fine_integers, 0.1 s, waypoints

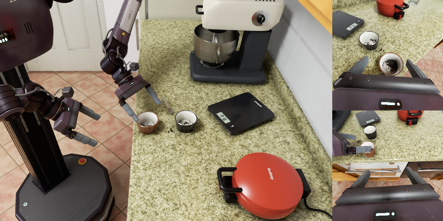R 405 31 114, 51 52 -68, 71 -70 0, 104. L 439 238 77, 78 2 -63, 2 -100 0, 110. Camera 962 -299 762, -46 57 -68, 77 64 2
40502,3112,11366,-24239,-10146,-10493,10392,43882,23801,7655,-28264,-346,-13489,10976

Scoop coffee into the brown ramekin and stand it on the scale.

39580,-1438,12669,-24856,-9684,-10373,10392,44187,22405,7017,-27935,-1148,-13573,10976
